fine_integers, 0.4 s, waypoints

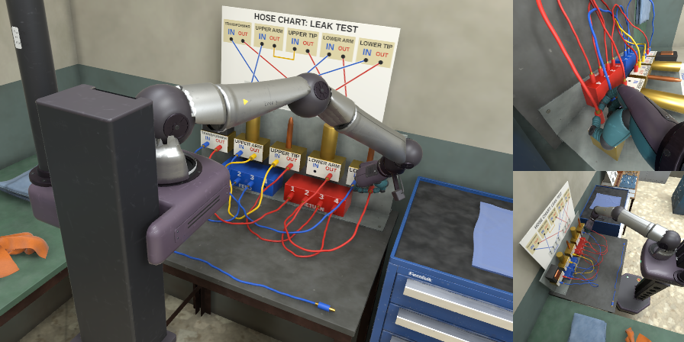R 683 -300 119, 66 -8 -75, -17 95 -25, 3, tips 21 35 105, 19 59 108, 7 45 62, -10 43 56, -22 42 51. Base. Camera -553 -469 802, 80 36 -47, 44 -90 5
68282,-29952,11919,-3224,24094,-2381,252,2089,3465,10536,1895,5887,10812,656,4546,6207,-1040,4269,5571,-2191,4192,5063,0,0,0

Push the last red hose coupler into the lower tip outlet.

69256,-29767,12205,-3104,24429,-2511,1,2083,5882,8981,2373,3356,8965,658,4554,6209,-1064,4300,5558,-2126,4115,5080,-24,-18,3
